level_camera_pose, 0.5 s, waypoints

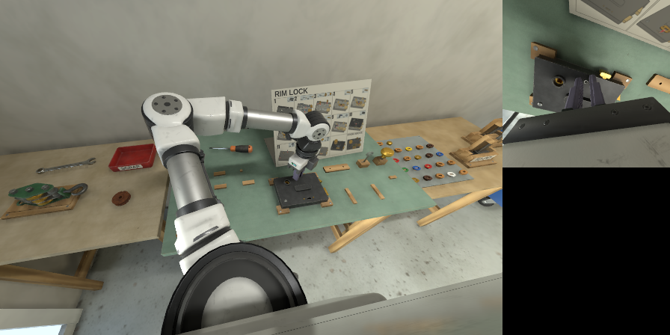R 177 505 387, 1 100 0, 73 -1 69, 14. Base. Head -10 50. Camera 549, 0 77 64, 100 0 0
R544626347501600500573499569014 B500500500 E500500

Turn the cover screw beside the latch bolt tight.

R544626347501600500525500597000
